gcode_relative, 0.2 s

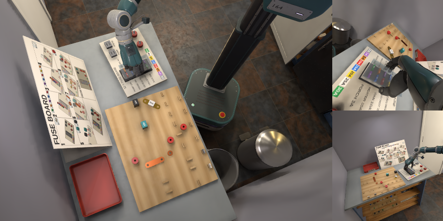R 321 -454 56, 4 1 -100, 71 70 3, 53, tips 15 7 124, 24 75 125, 7 75 125, -10 43 56, -22 42 51. Base. Camera 796 -244 1045, -32 -2 -95, -31 95 8

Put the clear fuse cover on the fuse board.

G91 G1 X0.5 Y-0.2 Z-4.3 A0.2 B0.1 C0.4 S37.9
